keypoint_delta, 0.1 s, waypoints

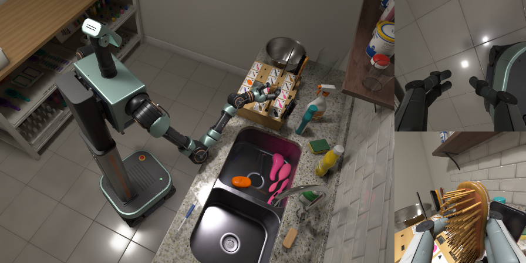R 448 1043 953, 93 1 36, 36 7 -93, 0, tips 0 -4 142, 12 4 143, -12 3 143. L -525 1807 1182, -3 99 15, 65 13 -75, 32, tips 0 25 145, 12 -24 147, -12 -23 146. Base. Camera 2193, 3 84 55, 100 -4 0

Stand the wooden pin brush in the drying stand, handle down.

R499506497495500507496500507t500514493i500491496m500491496 L501500499502501499495498505t500500500i500501500m500499500 B500500500
